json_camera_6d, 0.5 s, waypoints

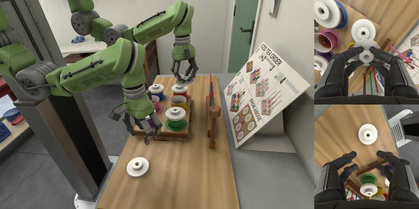R -43 92 559, 12 82 57, -74 -31 60, 46, tips 18 -31 146, 18 31 147, -18 31 146, -18 -32 147. L 122 -118 763, 14 82 56, 96 -25 13, 11, tips 19 13 146, 18 -14 145, -18 -14 145, -18 14 145. Base. Camera 524, -12 -82 -55
{"right": {"position": [-0.043, 0.092, 0.559], "rotation": [-0.661, 0.489, -0.570, -0.742, -0.307, 0.597], "gripper": 0.046, "thumb": [0.018, -0.031, 0.146], "index": [0.018, 0.031, 0.147], "middle": [-0.018, 0.031, 0.146], "ring": [-0.018, -0.032, 0.147]}, "left": {"position": [0.122, -0.118, 0.763], "rotation": [-0.251, -0.514, 0.820, 0.958, -0.254, 0.134], "gripper": 0.011, "thumb": [0.019, 0.013, 0.146], "index": [0.018, -0.014, 0.145], "middle": [-0.018, -0.014, 0.145], "ring": [-0.018, 0.014, 0.145]}, "base": [0.000, 0.000, 0.000]}

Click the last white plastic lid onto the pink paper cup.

{"right": {"position": [-0.074, 0.169, 0.571], "rotation": [-0.661, 0.483, -0.574, -0.741, -0.295, 0.604], "gripper": 0.046, "thumb": [0.018, -0.031, 0.146], "index": [0.018, 0.032, 0.146], "middle": [-0.018, 0.031, 0.146], "ring": [-0.018, -0.032, 0.147]}, "left": {"position": [0.083, -0.087, 0.717], "rotation": [-0.250, -0.515, 0.819, 0.960, -0.241, 0.142], "gripper": 0.000, "thumb": [0.018, 0.007, 0.143], "index": [0.018, -0.007, 0.142], "middle": [-0.018, -0.006, 0.142], "ring": [-0.018, 0.006, 0.142]}, "base": [0.000, 0.000, 0.000]}
